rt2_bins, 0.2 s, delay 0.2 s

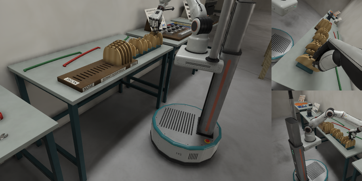R 483 -393 955, 0 0 -100, 23 97 0, 4, tips 21 52 177, 34 77 179, 9 77 178, -14 57 92, -30 56 83. Base. Camera 26 1444 1381, 28 -81 -51, -93 -36 6

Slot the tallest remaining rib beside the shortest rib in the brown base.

0 128 128 139 128 128 128 254 128 129 128 128 126 128 128 127 128 128 129 126 128 128 126 128 128 128
